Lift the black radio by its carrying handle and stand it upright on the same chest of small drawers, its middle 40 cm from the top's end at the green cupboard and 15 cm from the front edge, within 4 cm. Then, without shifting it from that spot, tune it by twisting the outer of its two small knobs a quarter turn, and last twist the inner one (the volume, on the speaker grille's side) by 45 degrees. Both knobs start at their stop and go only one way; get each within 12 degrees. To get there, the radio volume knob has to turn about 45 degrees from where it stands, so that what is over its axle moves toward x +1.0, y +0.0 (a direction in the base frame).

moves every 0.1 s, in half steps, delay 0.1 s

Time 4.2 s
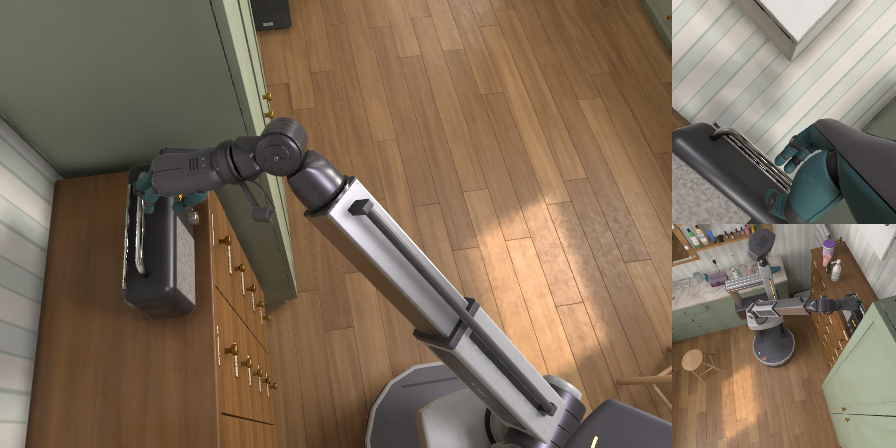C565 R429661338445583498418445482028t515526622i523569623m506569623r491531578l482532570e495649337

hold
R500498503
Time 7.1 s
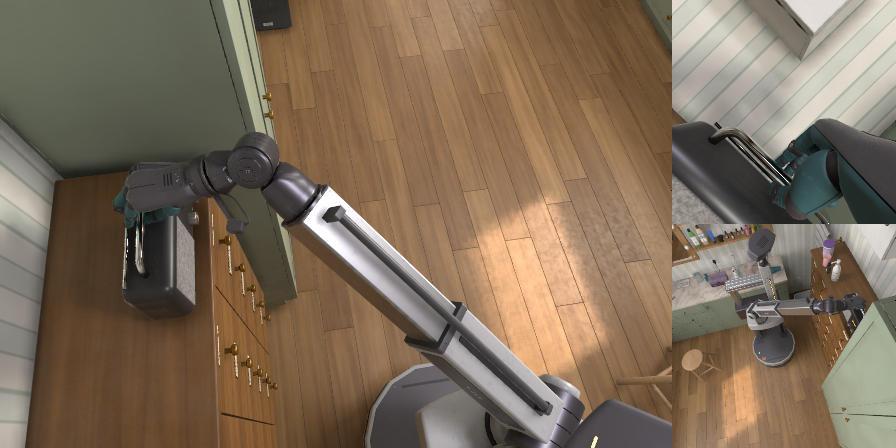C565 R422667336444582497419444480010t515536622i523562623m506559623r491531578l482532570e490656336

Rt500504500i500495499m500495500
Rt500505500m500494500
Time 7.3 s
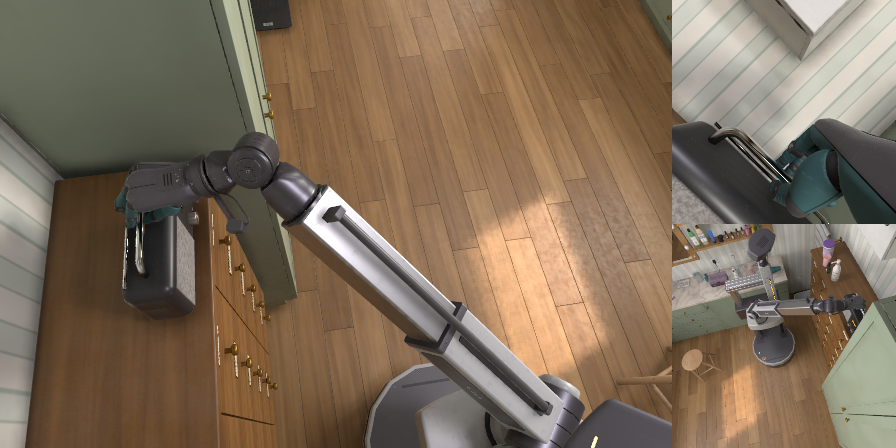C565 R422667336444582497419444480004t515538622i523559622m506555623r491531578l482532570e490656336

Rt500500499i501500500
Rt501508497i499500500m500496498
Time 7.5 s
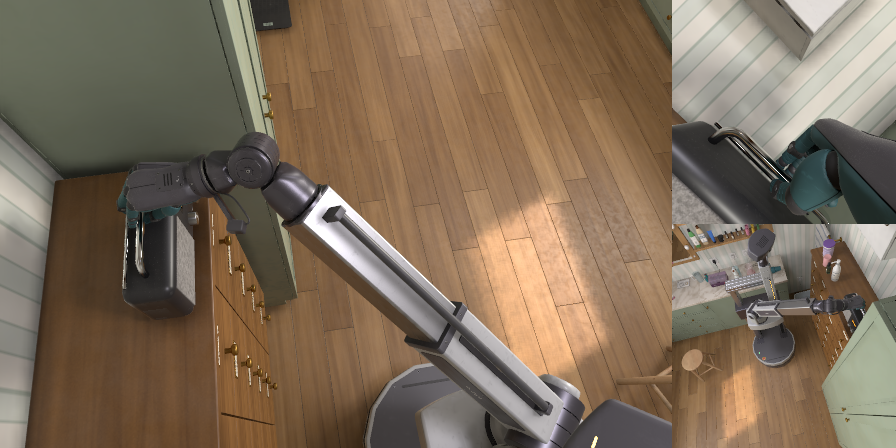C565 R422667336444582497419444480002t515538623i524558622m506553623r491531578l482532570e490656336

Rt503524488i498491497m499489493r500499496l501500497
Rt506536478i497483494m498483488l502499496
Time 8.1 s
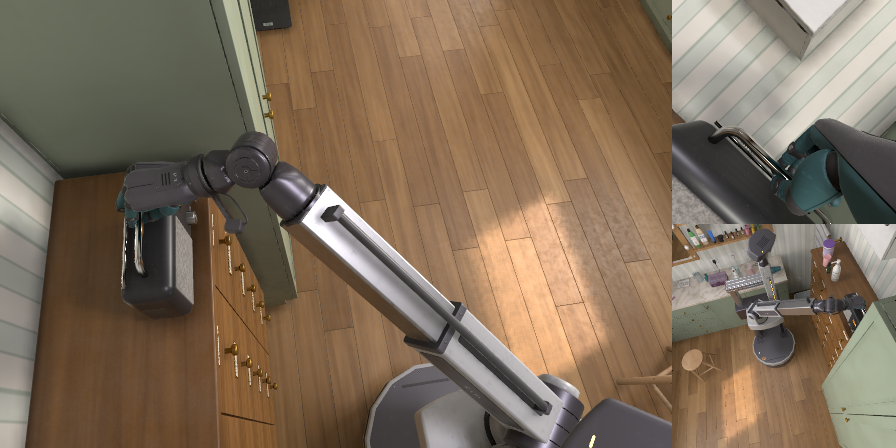C565 R421666336444583497419444480000t516541621i523555621m506550621r492530573l483531564e489654336

R505462496r500499496l501499496
R505466496
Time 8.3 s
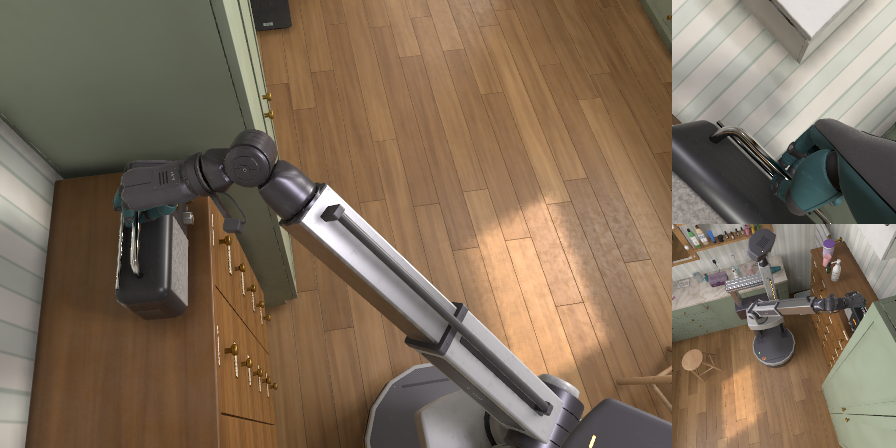C565 R421663335444583497419444480000t516541621i523555621m506550621r492529571l484531562e489651335

R506478499r500499496l500500497
Rr500499496l500500498
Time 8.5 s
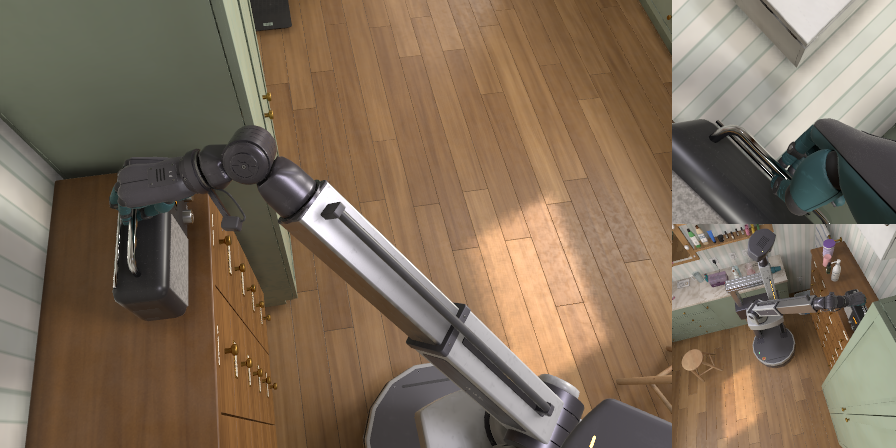C565 R421661334444582497420444480000t516541621i523555621m506550621r492529570l484530560e489650335

R503492502
Rr500500496l500501498
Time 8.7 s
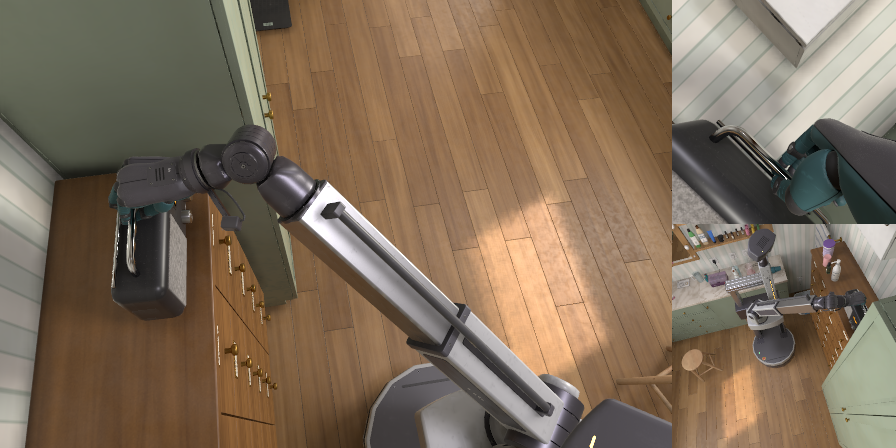C565 R421661334444582497420444480000t516541621i523555621m506550621r492528568l483530559e489650335

hold
hold
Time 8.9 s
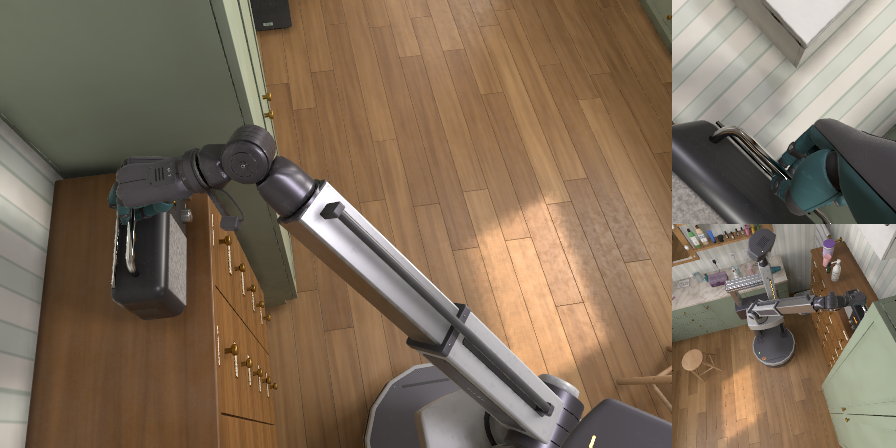C565 R421661334443582497420444480000t516541621i523555621m506550621r492528566l483531557e489650335

Rt505537475m498484490r500500497
R504494501
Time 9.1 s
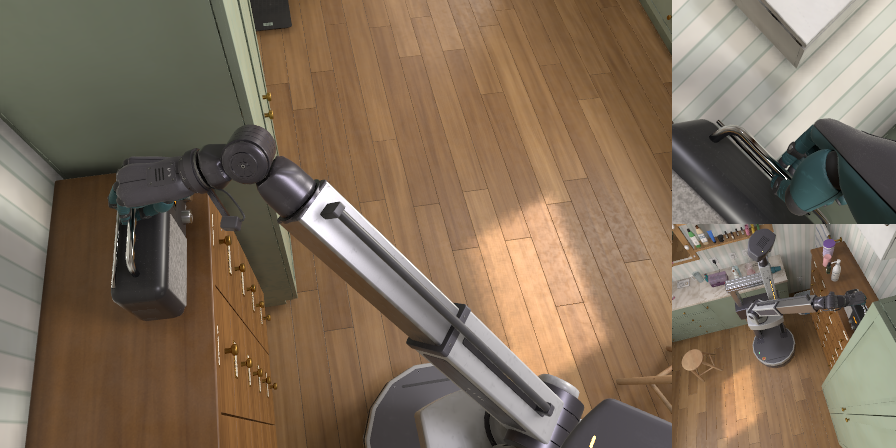C565 R421661334443582497420444480000t516541621i523555621m506550621r492529565l483531557e489650335

hold
R506492502
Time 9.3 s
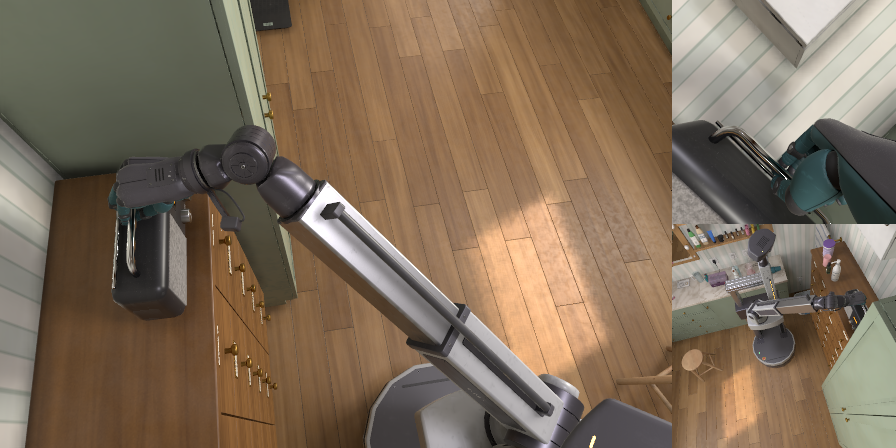C565 R421661334443582497420444480000t516541621i523555621m506550621r492528564l483531556e489650334

R506492502
hold
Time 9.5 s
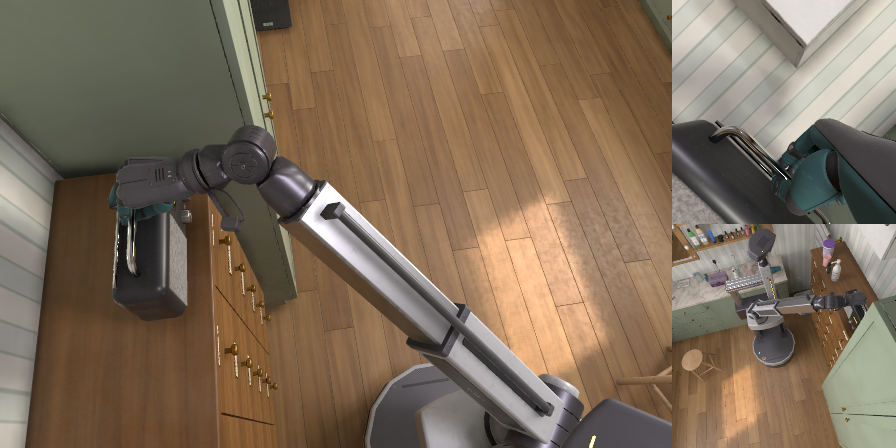C565 R421661334443582497420444480000t516541621i523555621m506550621r492528564l483531556e489650334

hold
R504494498
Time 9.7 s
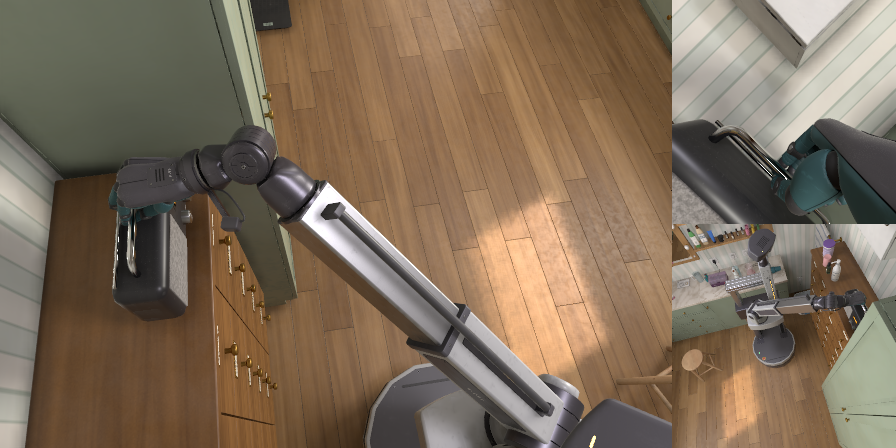C565 R421661334443582497420444480000t516541621i523555621m506550621r492528564l483531556e489650334

R503492492
R501492486
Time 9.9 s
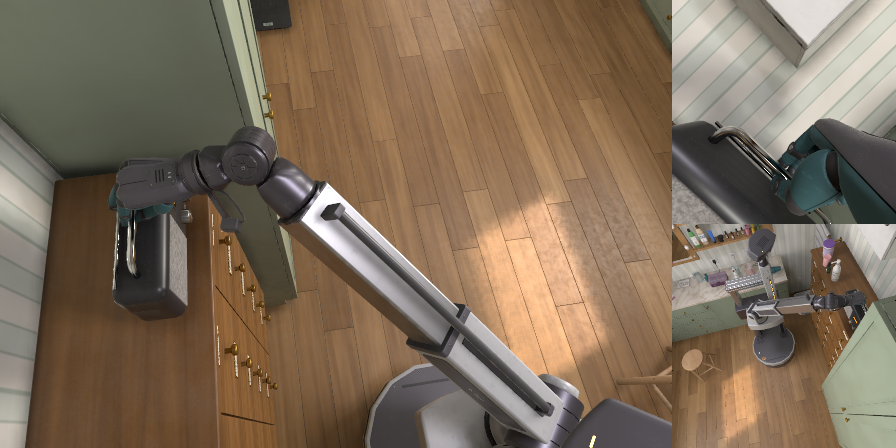C565 R421661334443582497420444480000t516541621i523555621m506550621r492528564l483531556e489650334

R499492477
R496492465500502500500
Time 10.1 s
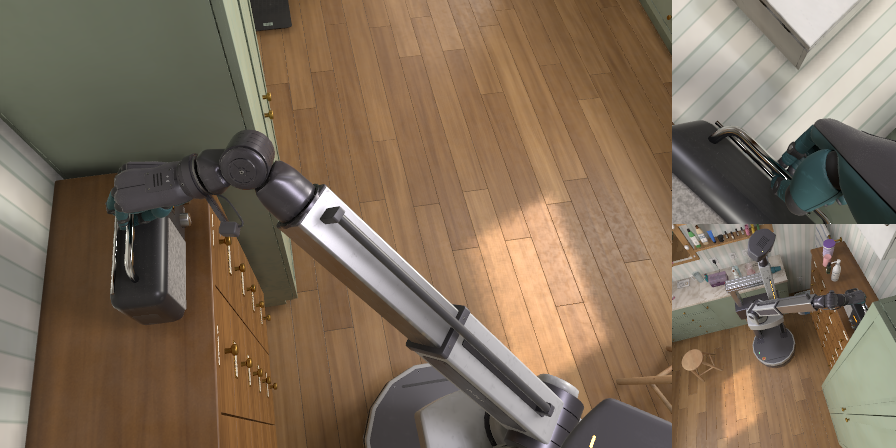C565 R420661331443582497420444480000t516541621i523555621m506550621r492528564l483531556e489650331

R494492454
R492494440
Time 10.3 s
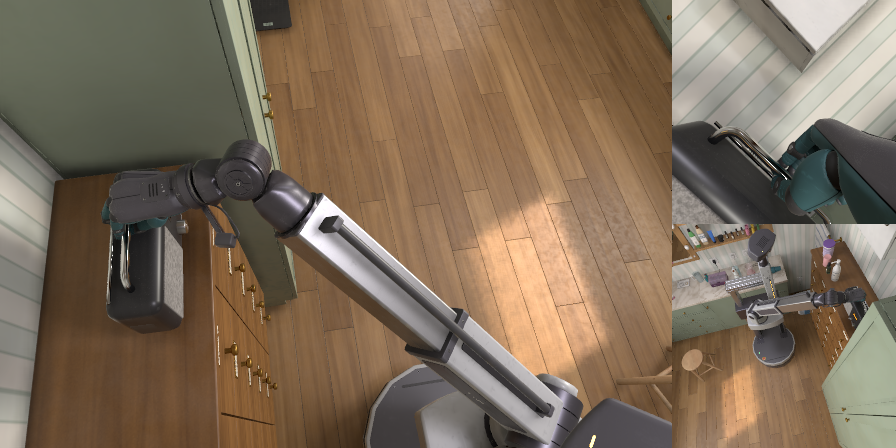C565 R419661325443582498419444481000t516541621i523555621m506550621r492528564l483531556e488650326

R488494429500502500500
R487494421
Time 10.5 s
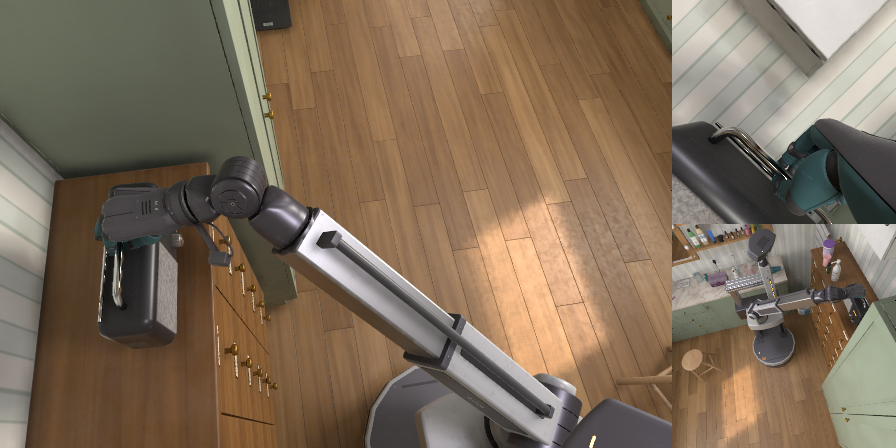C565 R417661317443582498419444481000t516541621i523555621m506550621r492528564l483531556e486650319

R486496418500502500500
R488498422
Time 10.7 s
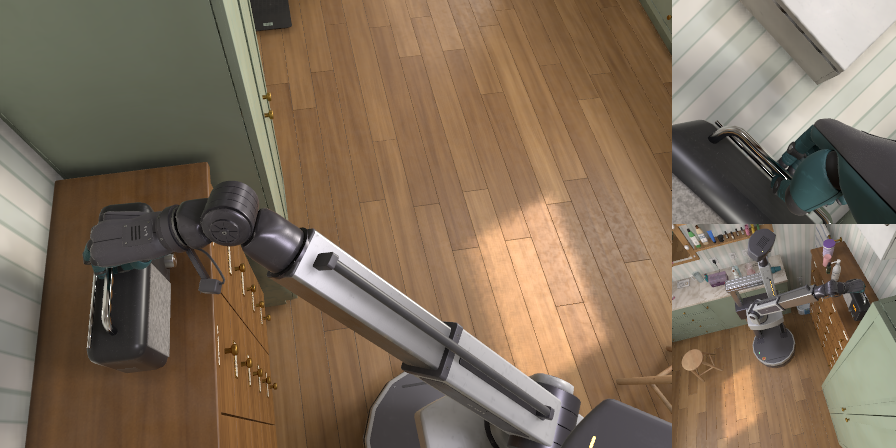C565 R415661308444583498419444482000t516541621i523555621m506550621r492528564l483531556e485651310

R489502427t504537476
R491504438500502500500
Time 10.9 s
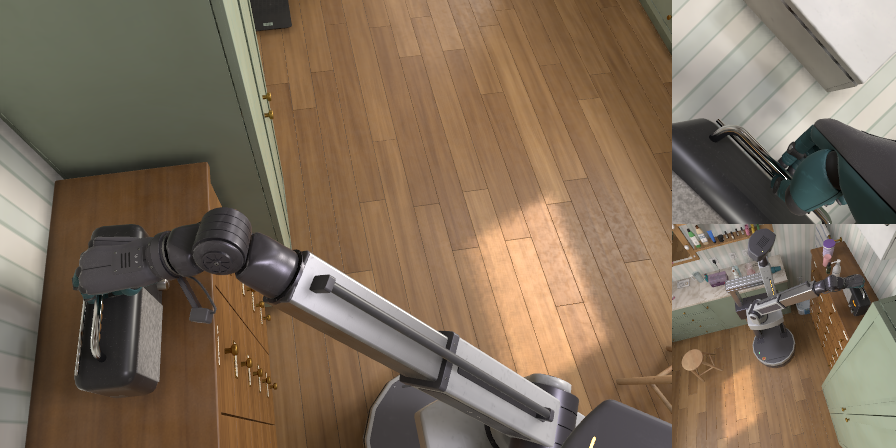C565 R414662301443582499419444482000t516541621i523555621m506550621r492528564l483531556e484651306

R492506450
R495508464
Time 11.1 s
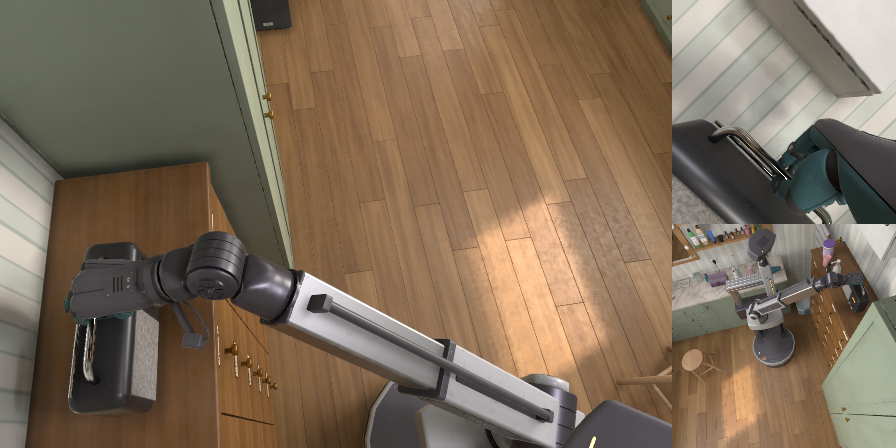C565 R412664293444583499419444483000t515541621i523555621m506550622r492528564l483531556e483653297

R498508476
R501506486
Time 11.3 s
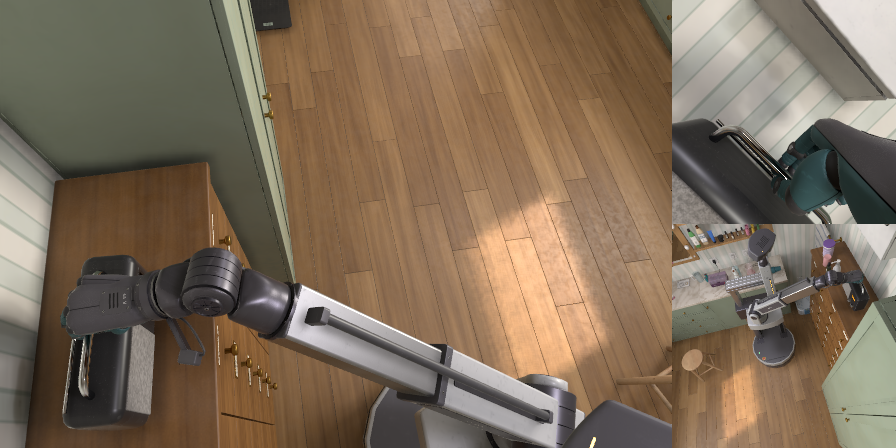C565 R411666290443582499419444483000t515541621i523555621m506550622r492528564l483531556e482655294

R503506492
R504504498
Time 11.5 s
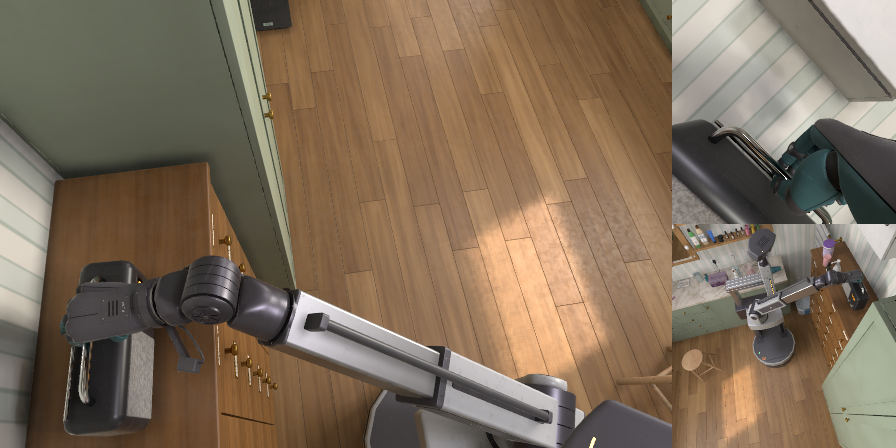C565 R411667288443582499419444483000t515541621i523555621m506550622r492528564l483531556e482656292

R503502502
R500500503501500498500
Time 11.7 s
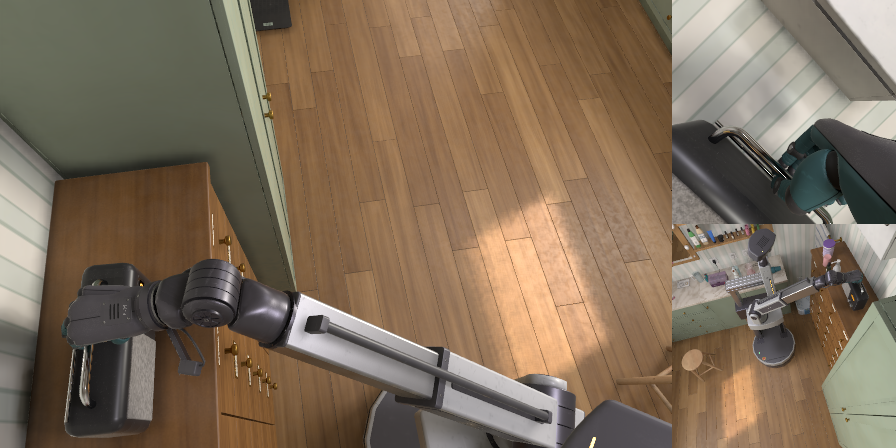C565 R411668288443582499419444483000t515542621i523555621m506550622r492528564l483531556e482657292

R495500504502500494500
R490500503502500491500
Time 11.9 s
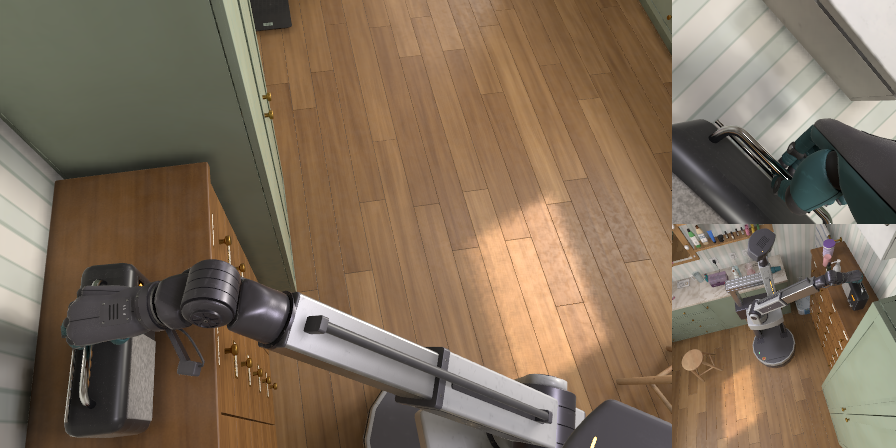C565 R411668288444583500418445483000t515542621i523555621m506550622r492528564l483531556e482657292

R492502501502500491500
R496500502
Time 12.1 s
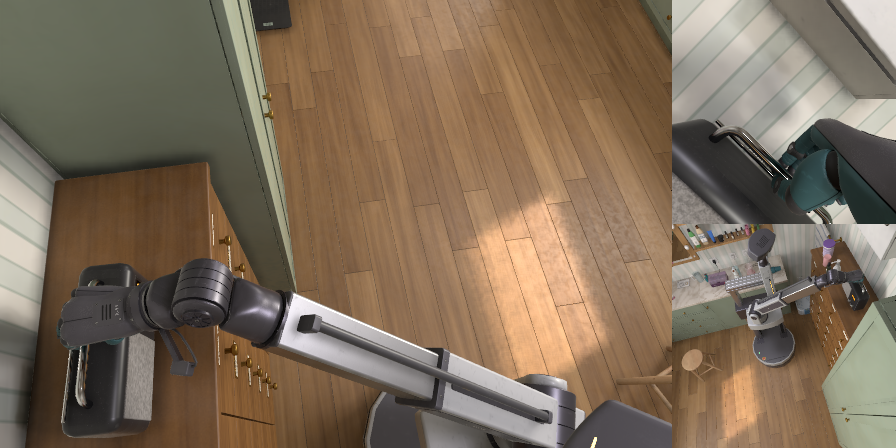C565 R409668288448585500416448483000t515542621i523555621m506550621r492528564l483531556e478655292

hold
hold
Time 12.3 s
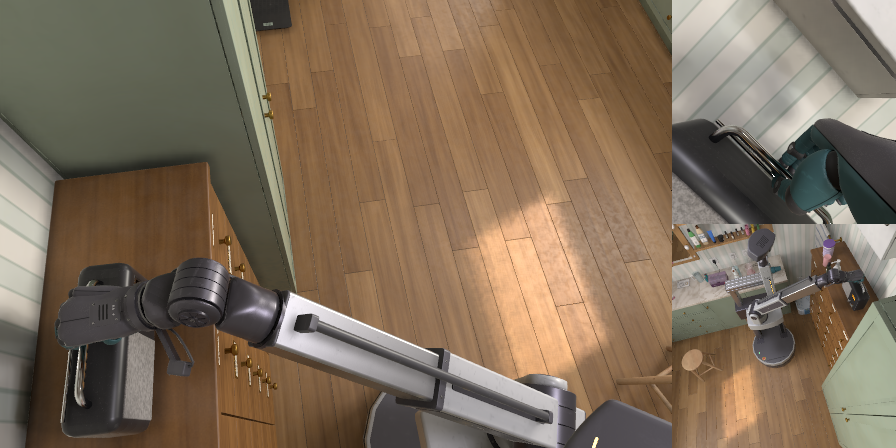C565 R409668288448586500416449483000t515542621i523555621m506550621r492528564l483531556e478654292

hold
R500506503t501520490i498492497m499492496r500500499
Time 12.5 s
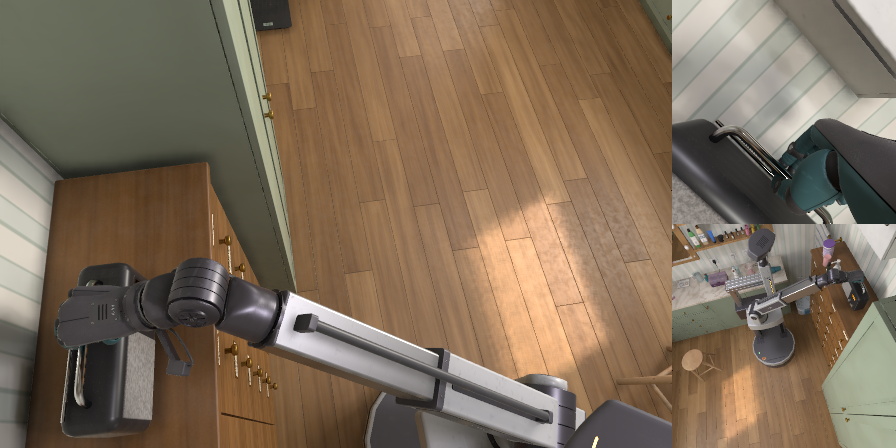C565 R409668288448586500416449483000t515542621i523555621m506550621r492528564l483531556e478654292

Rt501500500i500501500m500499500r500500501
R502502501500500500500t500499500m500501500r499500500
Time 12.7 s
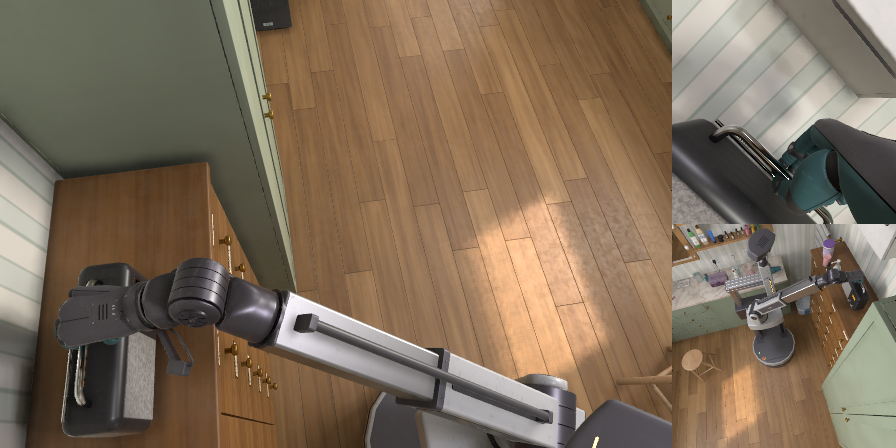C565 R409668288448585500416449483000t515542621i523555621m507550622r492528565l483531556e478655292

Rt500499500r500500499
Rt499499500i500502501m500502500r500500499
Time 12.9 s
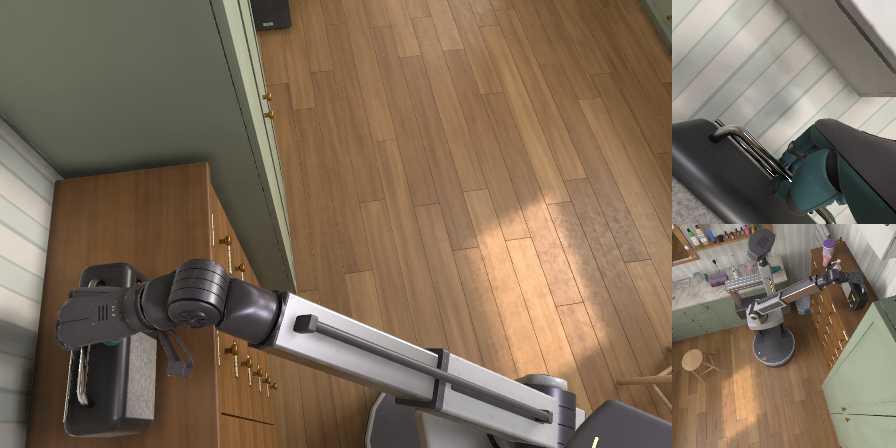C565 R409669288448586500416449483000t516540621i523555621m507551622r492528565l483531557e478655292

R505494504m500502500
Rt500496499i500505501m500506500r500500501
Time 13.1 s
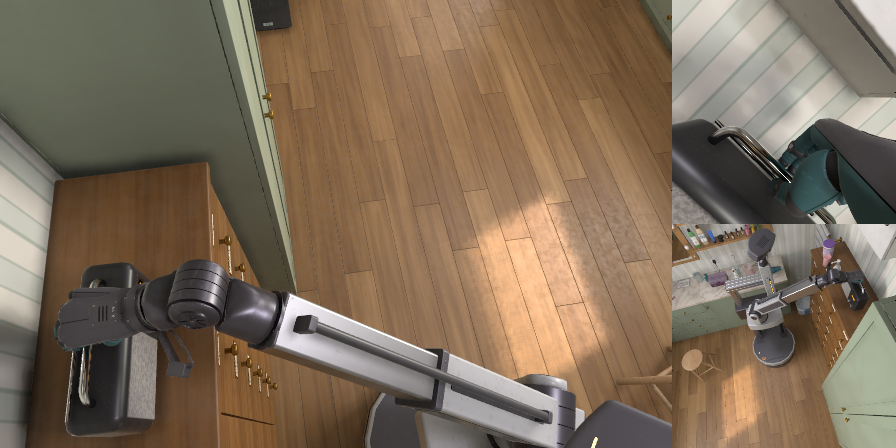C565 R409668288448585500416449483002t515538622i523557622m507552622r492528565l483531557e478655292

R504496505t500492499i500509501m500511501r500501506l499501504
R504496505t500488499i501512501m500514501l500500505
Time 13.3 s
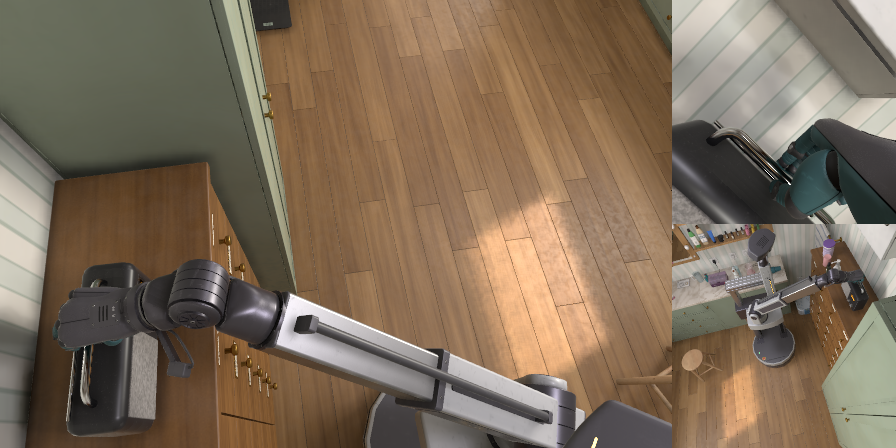C565 R409668288448585500416449483006t515536621i523559622m507555622r492528565l483531557e478655292

R505492504t500487500i501512501m500513501l500500507
R512482504t500493501i500506500r499502508l500500510
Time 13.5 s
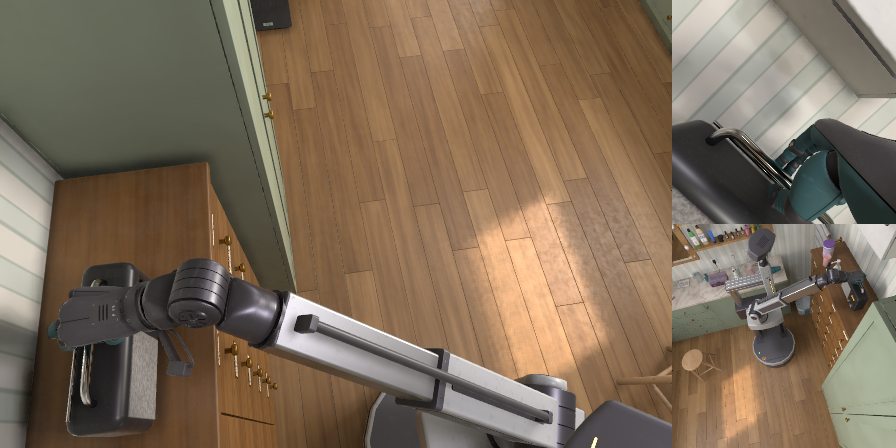C565 R409668288448585500416449483025t515527621i524568623m507566623r492529570l483531561e478654292

R520472503t500498501i500502500
R529464504r499502504
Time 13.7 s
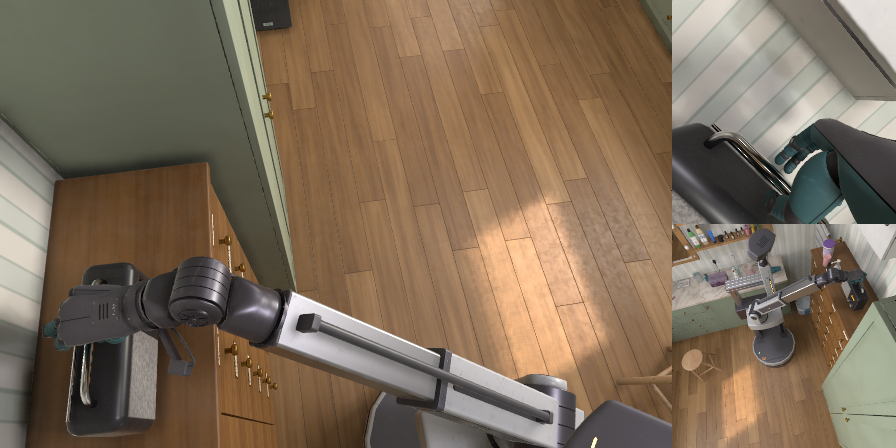C565 R410666288448585500416449483031t515524621i524571623m507569623r492530574l482531566e479653292

R535462506i500499500r500501502
R535468506l500501502
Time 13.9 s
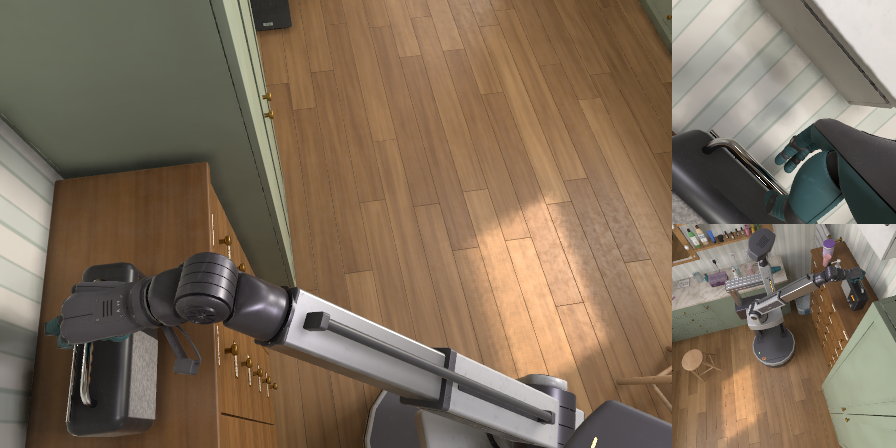C565 R414662288448585500416449483031t515524622i524571623m507570623r491531577l482532569e482650292

R531474505
R519486504
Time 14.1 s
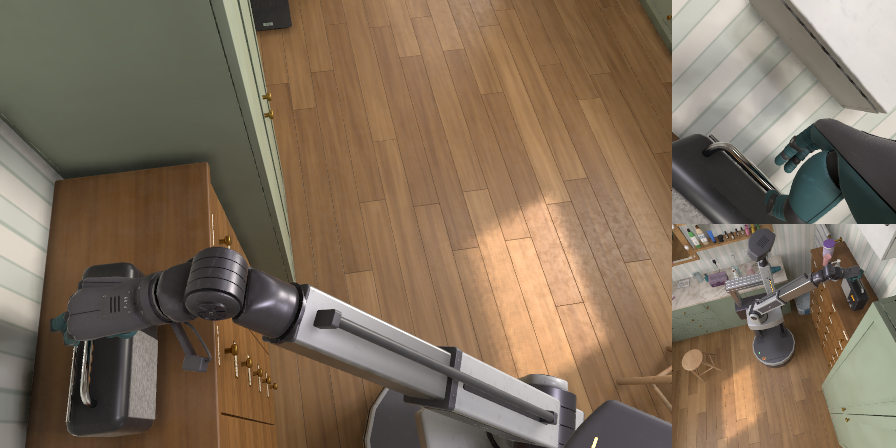C565 R417658288448585500416449483030t515525622i524570623m507570623r491531578l482532570e485647292

hold
R502498504
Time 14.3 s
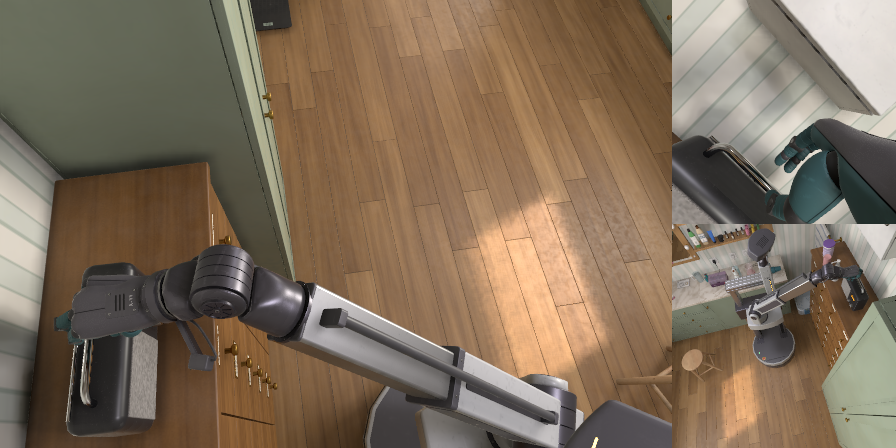C565 R419657288448585500416449483030t515525622i524570623m507570623r491532578l482532570e487645292

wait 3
Rt500499500i500502500
Rt500492501i499510500m499493497
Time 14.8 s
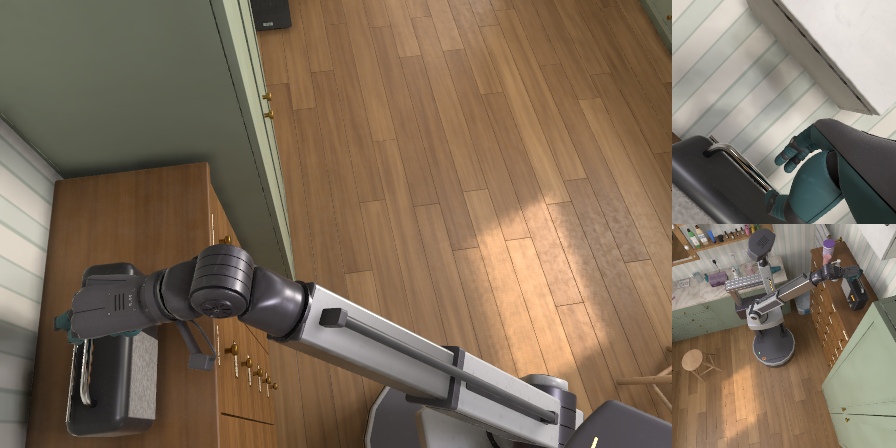C565 R419657288448585500416449483030t515525622i524570623m507570623r491532579l482532570e487645292

Rt499480502i496522499m498481488
Rt500474501i494528496m499471473
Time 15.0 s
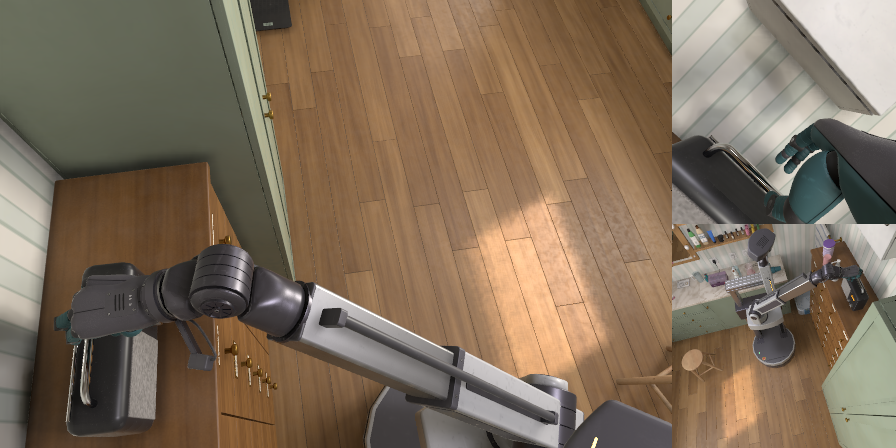C565 R419657288448585500416449483035t515521623i523576623m506566621r491532579l482532570e487645292

Rt500475499i493524495m501475472
Rt500482498m501486480
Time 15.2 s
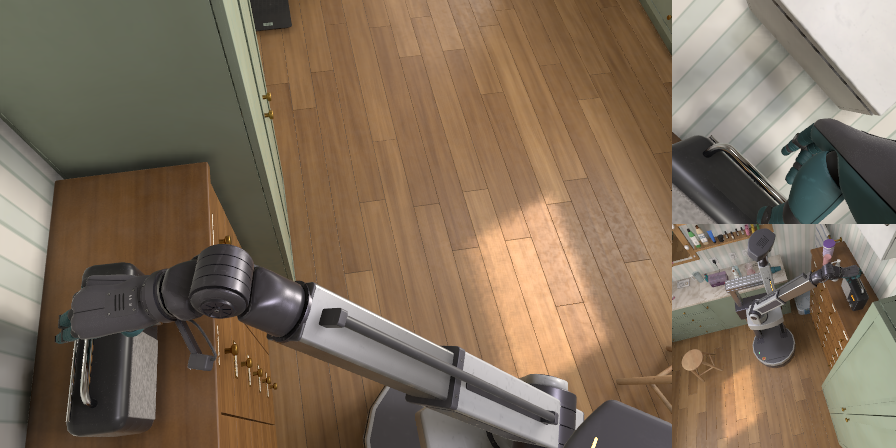C565 R419657288448585500416449483055t515500624i518598621m505542600r491532579l482532570e487645292

Rm501494490
Rm500498494
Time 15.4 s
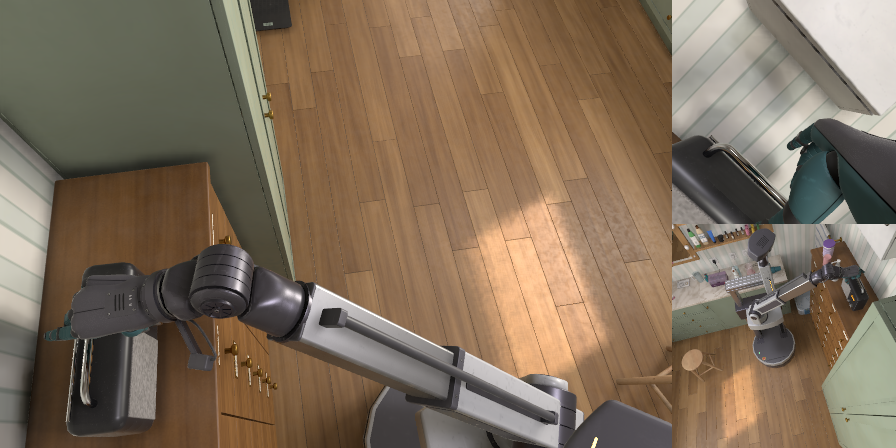C565 R419657288448585500416449483063t515493622i516603619m506538592r491532579l482532570e487645292

Rm500499495
R511500506506496499500t501503500i500497501
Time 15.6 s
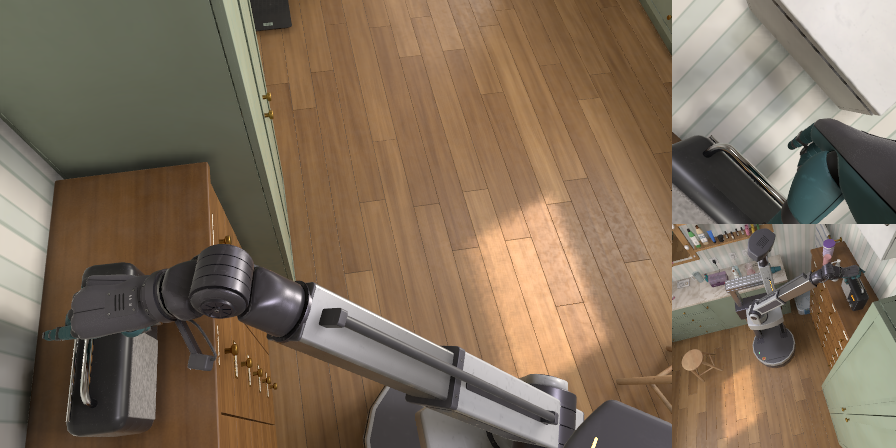C565 R419657288448585500416449483065t514490622i515603618m506536588r491532579l482532570e487645292

R524504511517488500500t501507500i500494502
R538510516529480501500t501510500i500491503
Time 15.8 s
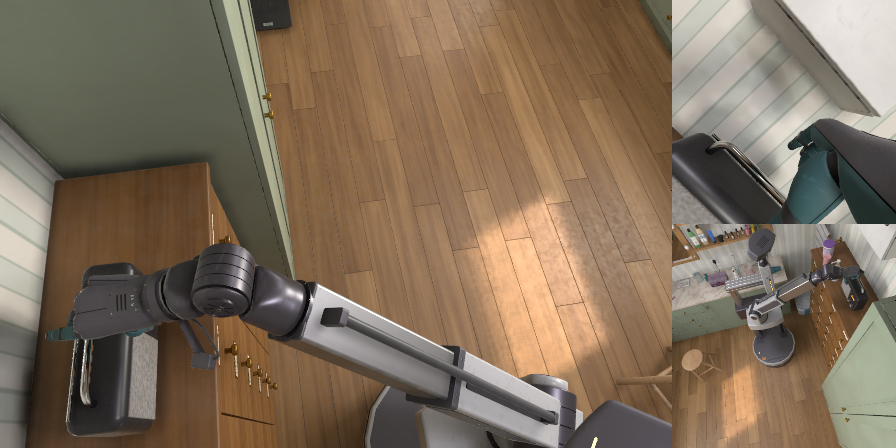C565 R420658289448586502416450479063t515492622i516602619m506536587r491532579l482532570e487645293

R549518518538474503500t500511500i500490503
R551522522543468502500t500511500i500489502
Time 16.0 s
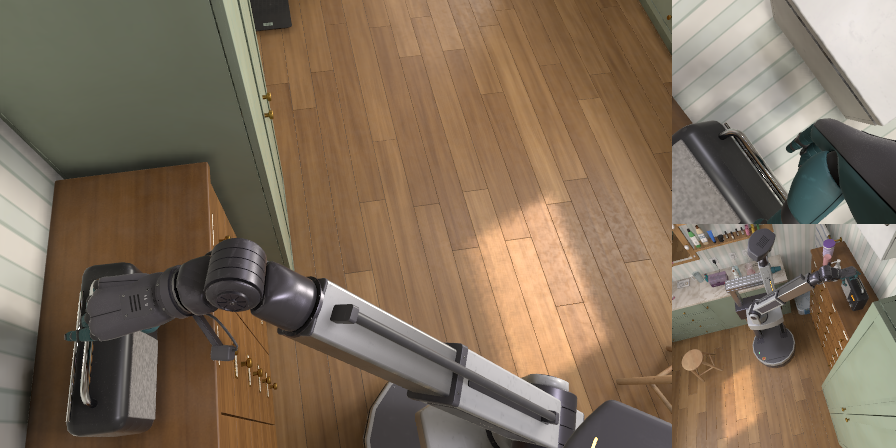C565 R426660291446584511420454461051t515500622i516595621m506536587r491532579l482532570e493647295

R548526523547466500500t499512500i499489502
R543530522549466501500t500510500i500490501
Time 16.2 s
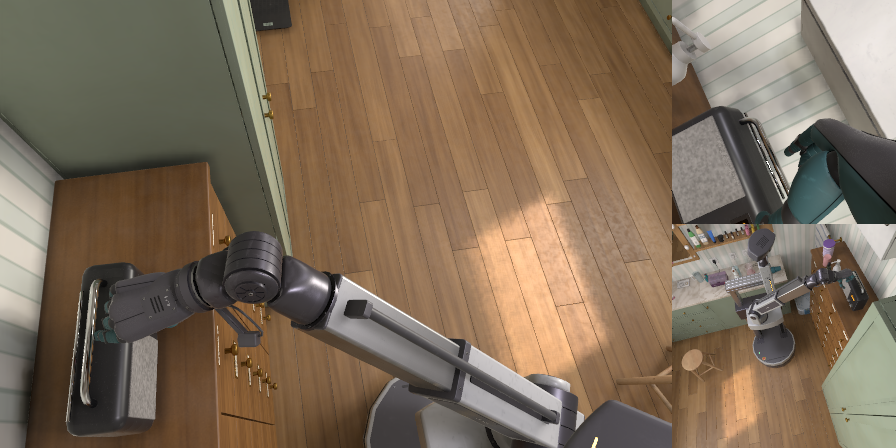C565 R431663293444581518427462443041t515506622i515588622m506536587r491532579l482532570e496648297

R539532521549466501500t500508500i500491501
R532536521549466501500t500506500i500493500
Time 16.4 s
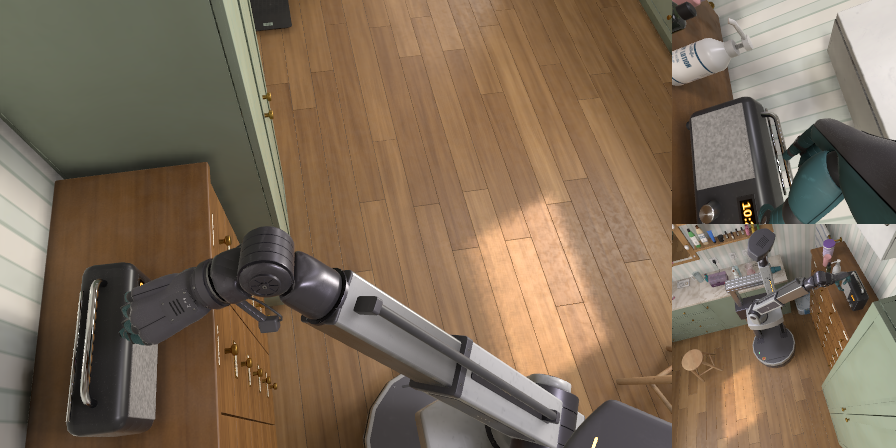C565 R434665295441577524433471431034t515511622i515583623m506536587r491532579l482532570e498649298

R525538521549466501500t500504500i500495500
R520540520547466500500t500505500
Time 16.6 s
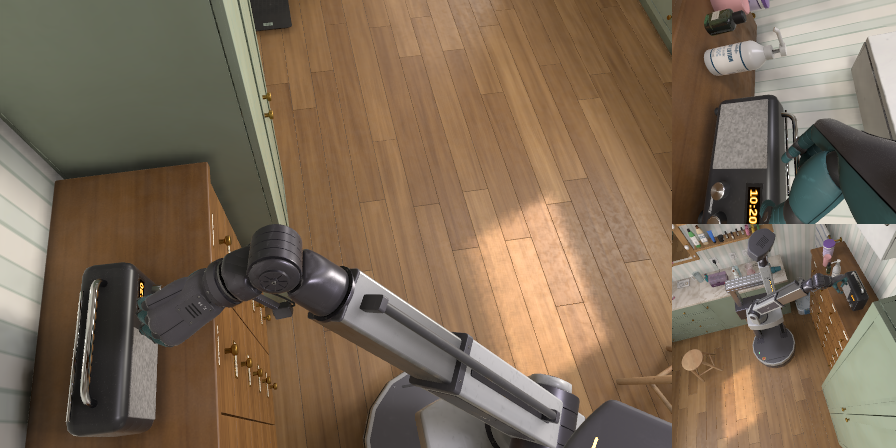C565 R437670297437571531443485419028t515515622i515579623m506536587r491532579l482532570e500652300

R516544519550468500500t500505500i500496500
R509546519549468501500t500505499i500489499m500500499r500499498l501500500
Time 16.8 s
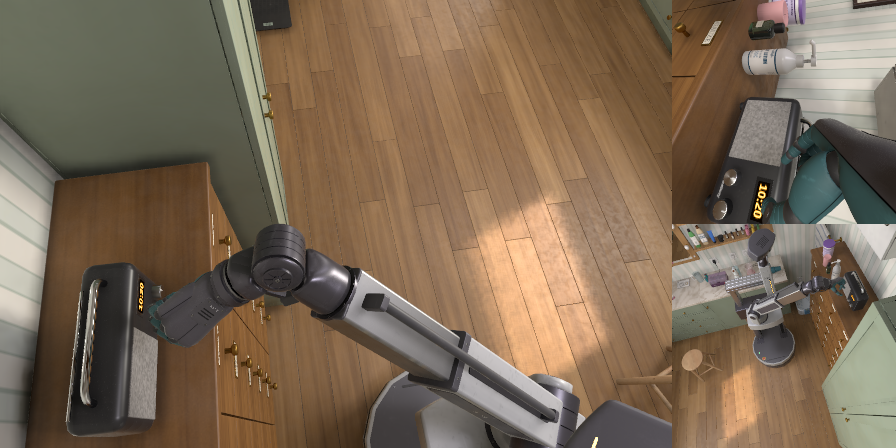C565 R439674299432565535455501411025t515517622i516577623m506536587r491532579l482532570e501654301

R504548518547466500500t500496500i499499500m501500500r500500499l500500501
R501550518549466501500t500498500i500501500m500500501
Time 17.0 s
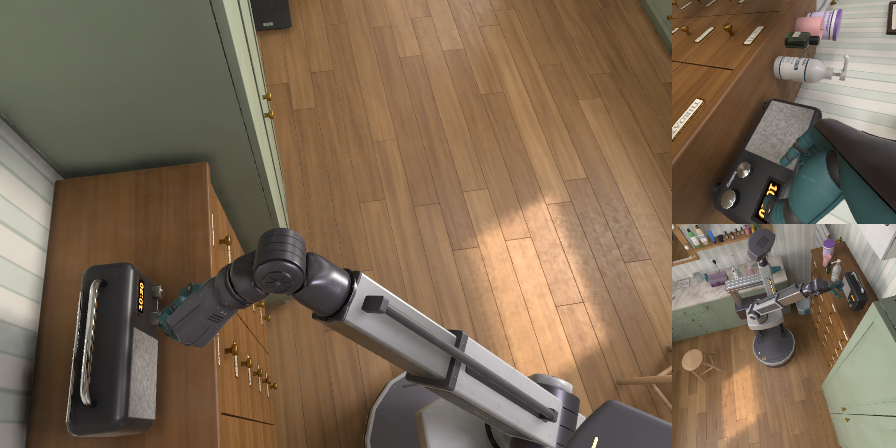C565 R439681301426556538469522407019t515520622i515571623m506536586r491531578l482532570e501660302

R501550518549466501500t500499500i500502500m500500501
R501548518547468500500t501517497i502485498m500499498r500499497l501500499
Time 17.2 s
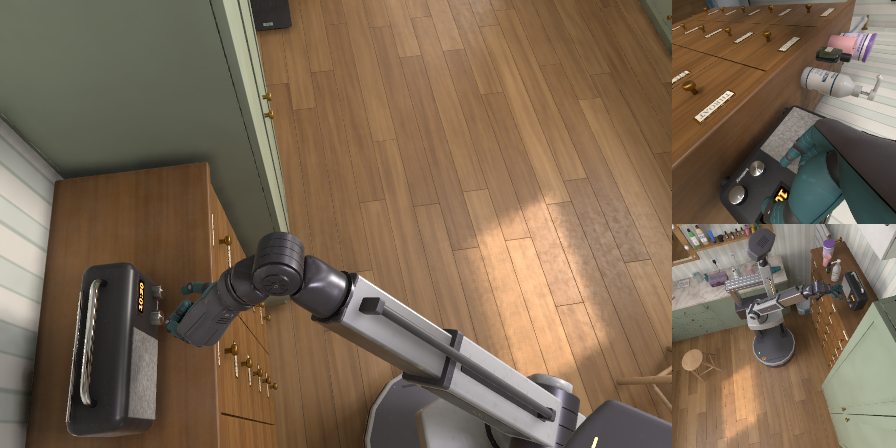C565 R439686303421548538481540410023t515517622i515574623m506536587r491532578l482532570e501664302

R501546518544470500500t500502500i500501500m500500499r500499500l500500501
R501538516539474501500t500500501l500500501
